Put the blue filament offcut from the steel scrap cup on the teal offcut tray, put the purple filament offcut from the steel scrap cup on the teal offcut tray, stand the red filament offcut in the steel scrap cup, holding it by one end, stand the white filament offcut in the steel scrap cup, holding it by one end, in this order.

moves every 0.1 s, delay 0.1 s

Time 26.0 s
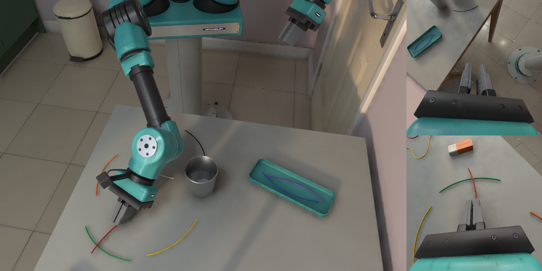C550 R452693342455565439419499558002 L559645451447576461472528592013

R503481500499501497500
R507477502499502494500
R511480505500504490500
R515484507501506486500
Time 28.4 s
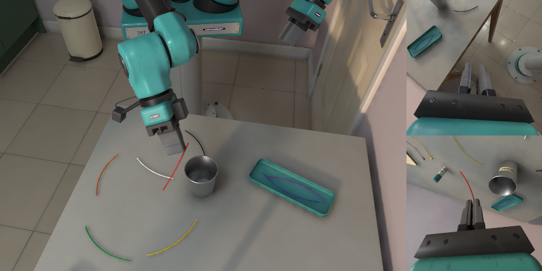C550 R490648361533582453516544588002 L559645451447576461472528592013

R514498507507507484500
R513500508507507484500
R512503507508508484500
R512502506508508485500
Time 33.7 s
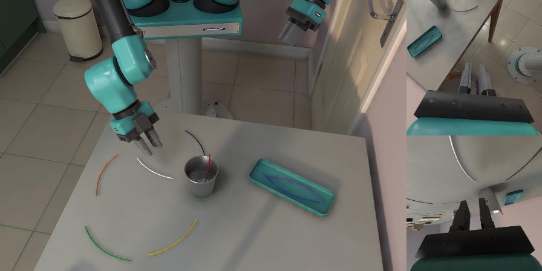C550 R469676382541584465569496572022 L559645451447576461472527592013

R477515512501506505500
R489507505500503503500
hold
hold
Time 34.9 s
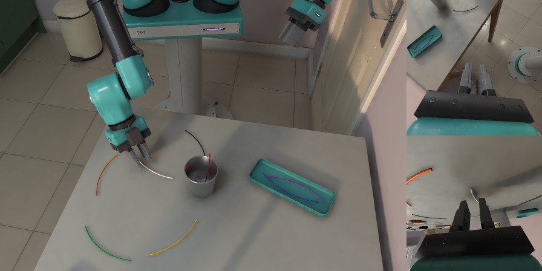C550 R462692385533587463575500566022 L559645451447576461472528592013

R501507499
R500503499
hold
R500503500500500500479
hold
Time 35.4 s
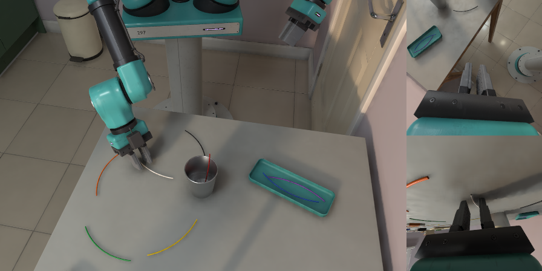C550 R462695385533587463574500567019 L559645451447576461472528592013

hold
hold
R500503499
hold
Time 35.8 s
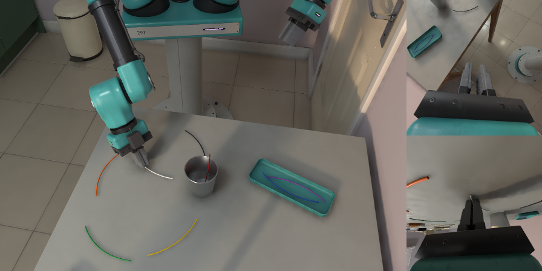C550 R462695385533587463574500567002 L559645451447576461472528592013

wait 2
R500496500
R500489499500500501500
R500477497499498503500
R501471495499495505500
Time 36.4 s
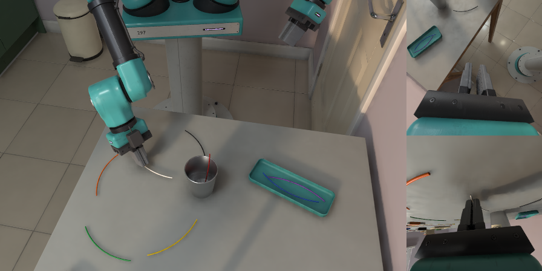C550 R462691384532587463574501567002 L559645451447576461472528592013

R502468493498492509500
R503470491497490512500
R504469490497488513500
R505470489497488514500
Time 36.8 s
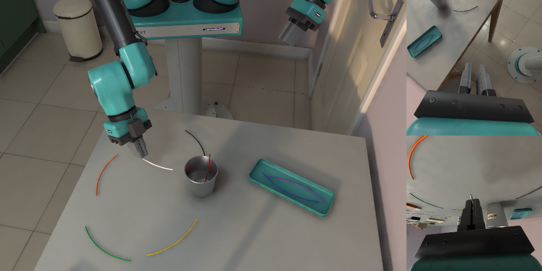C550 R463679382526589463565512575002 L559645451447576461472528592013

R506471489496488514500
R508473489496488514500
R508476489496487514500
R509479490496487514500
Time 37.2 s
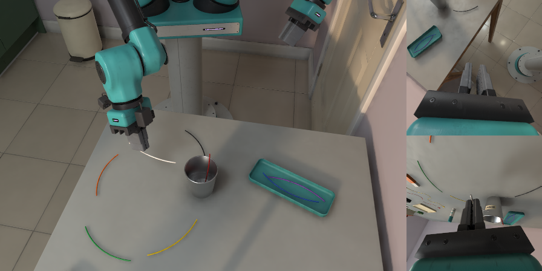C550 R465666377513592462546528584002 L559645451447576461472528592013

R510481491496488515500
R511484491497488514500
R512487490497488514500
R511490491496488514500
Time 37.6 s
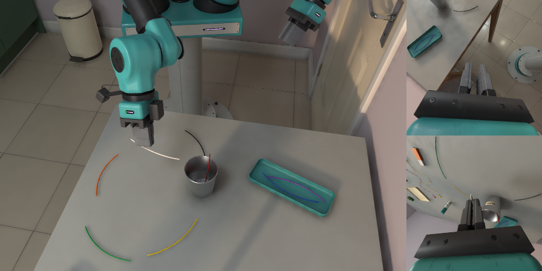C550 R470658372501591459522540589002 L559645451447576461472528592013

R513491492496487514500
R513492493496488514500
R514494493496488514500
R515493493496488514500
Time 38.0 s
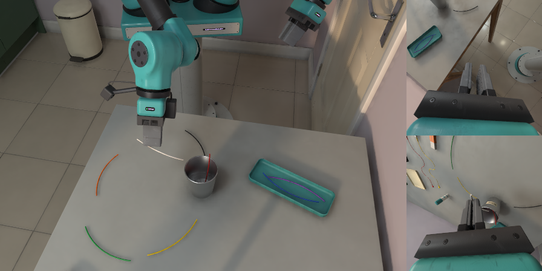C550 R475654369490588454495546589002 L559645451447576461472528592013

R516494494497488514500
R516495494497488514500
R516494495496488514500
R516496496496487514500
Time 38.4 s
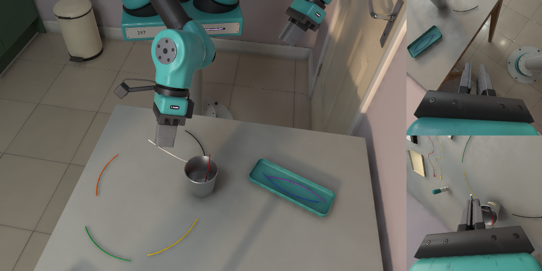C550 R483651366480581446466546582002 L559645451447576461472528592013

R517497496496487514500
R517497497496488514500
R517498498496488514500
R517499498497488514500
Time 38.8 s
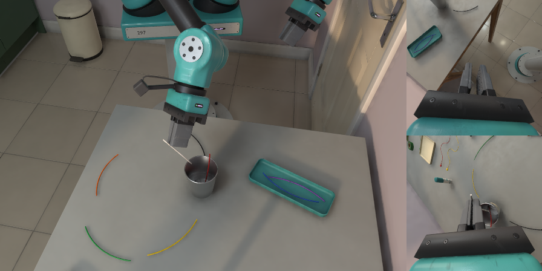C550 R490649364475573437442541570002 L559645451447576461472528592013

R517499498497488513500
R516499499497489512500
R512500500497491509500
R507501500498495506500
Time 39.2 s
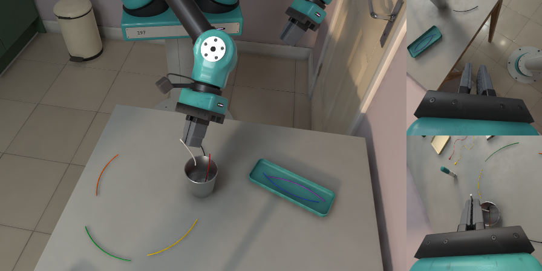C550 R497649364473565429424530557002 L559645451447576461472527592013

R503500500
R502500500500499501500
R500500500
hold
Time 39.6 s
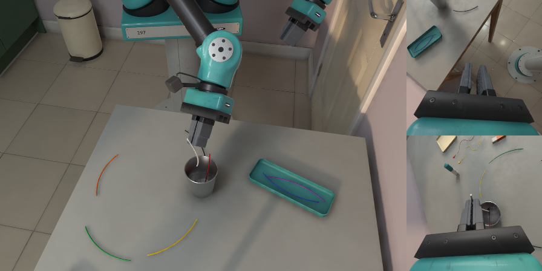C550 R499649364473563427421528554002 L559645451447576461472528592013

R500502500
R499509500
R499518501
R500526502
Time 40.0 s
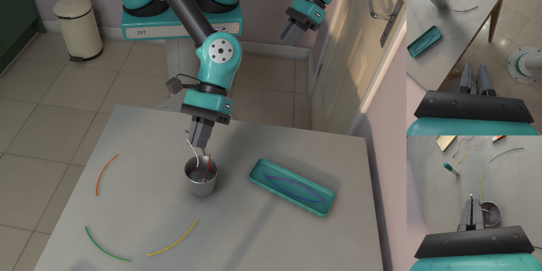C550 R499651364473563427421528554002 L559645451447576461472528592013

R501530502
R501531501
R501530501
R501526502
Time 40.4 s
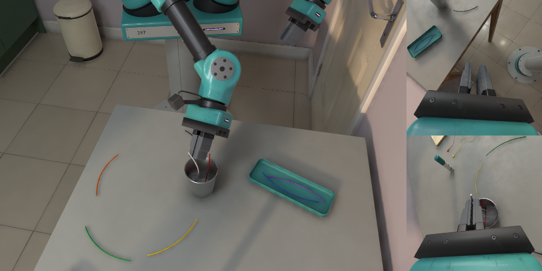C550 R499663365473563427421528554002 L559645451447576461472528592013

R501519502
R501513501
R500507500
hold
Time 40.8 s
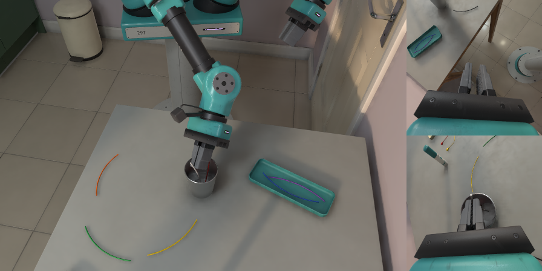C550 R499672365473563427421528554002 L559645451447576461472528592013

R500501500
hold
hold
R500500500500500500511
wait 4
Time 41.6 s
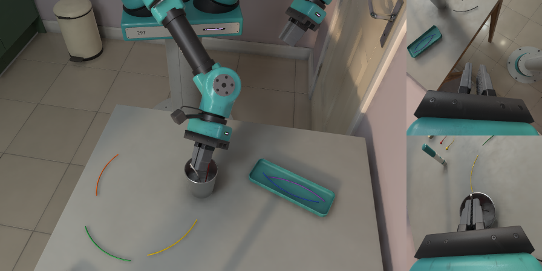C550 R499673365473563427421528554002 L559645451447576461472528592013

hold
hold
hold
R500499500
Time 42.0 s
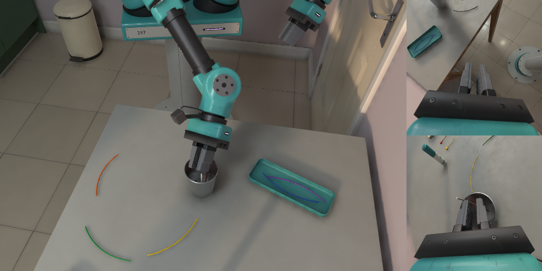C550 R499673365473563427421528554013 L559645451447576461472528592013

R501495502
R502490504
R503482508
R504475513500500500513
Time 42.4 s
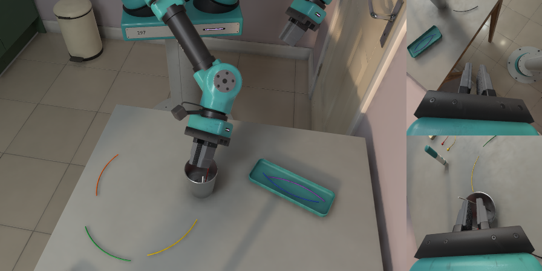C550 R500668367473563427421528554013 L559645451447576461472527592013

R504469518
R502466522500500500525
R500464525
R500465526500500500520
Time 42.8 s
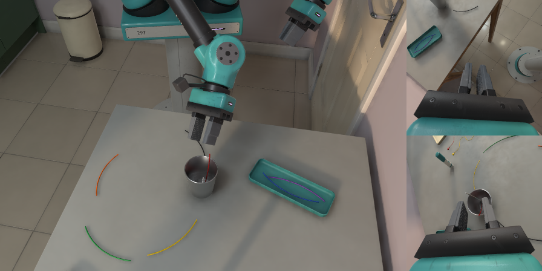C550 R501656375473563427420528554037 L559645451447576462472527592013

R499474521
R499483514
R500492506
R500498502
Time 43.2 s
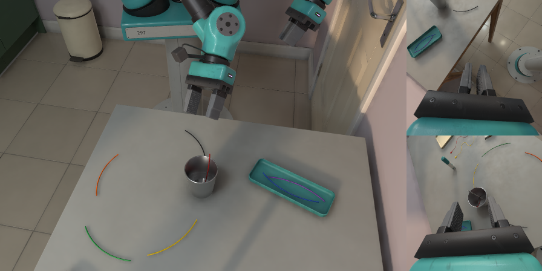C550 R501645383473563427420528554052 L559645451447576461472528592013

R500501500
hold
hold
hold
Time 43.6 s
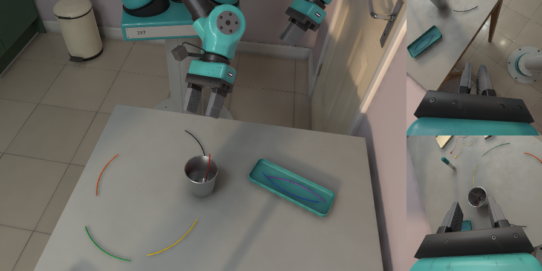C550 R501645383473563427420528554052 L559645451447576461472528592013

hold
hold
hold
hold
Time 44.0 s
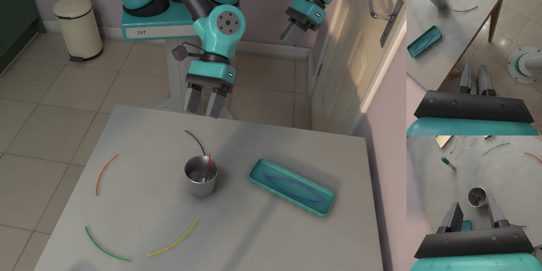C550 R501645383473563427420528554052 L559645451447576461472528592013

done
